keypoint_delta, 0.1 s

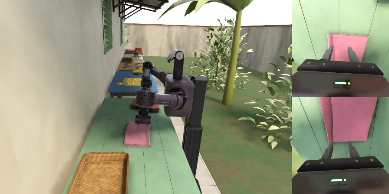R 5 709 1478, -1 100 0, -100 -1 2, 49. L -3 710 1176, -1 100 0, -100 -1 3, 49. Base. Camera 1625, 1 35 94, 100 -3 0

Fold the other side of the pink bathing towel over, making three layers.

R503504493495499500504499500 L502503507504501500495501501 B500500500
